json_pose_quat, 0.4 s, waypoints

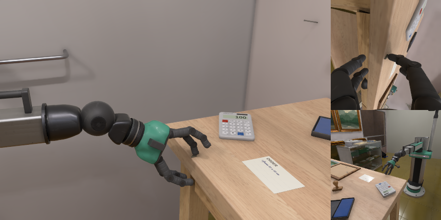R 965 -114 8, 86 -14 -50, 52 21 83, 50, tips 18 -53 147, 18 13 147, -18 41 147, -18 -52 147. Camera 664 -710 422, 33 86 -40, 93 -36 0
{"arm": {"position": [0.965, -0.114, 0.008], "rotation": [0.426, 0.571, 0.650, 0.264], "gripper": 0.050, "thumb": [0.018, -0.053, 0.147], "index": [0.018, 0.013, 0.147], "middle": [-0.018, 0.041, 0.147], "ring": [-0.018, -0.052, 0.147]}}

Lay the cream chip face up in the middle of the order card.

{"arm": {"position": [0.956, -0.114, 0.008], "rotation": [0.427, 0.570, 0.650, 0.264], "gripper": 0.049, "thumb": [0.018, -0.054, 0.147], "index": [0.018, 0.011, 0.147], "ring": [-0.018, -0.053, 0.147]}}
